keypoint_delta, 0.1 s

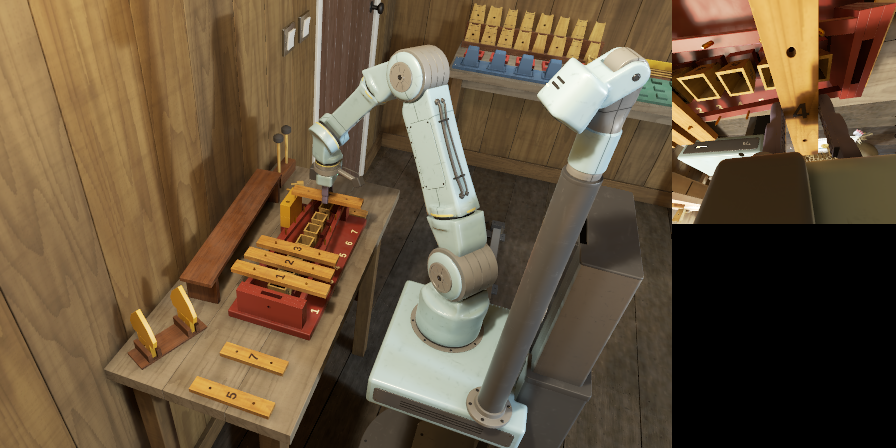R 15 831 1160, 0 100 0, 27 0 96, 33. Base. Camera 979, 3 62 78, 100 -5 0

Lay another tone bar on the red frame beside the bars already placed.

R484490465503500508499500489 B500500500
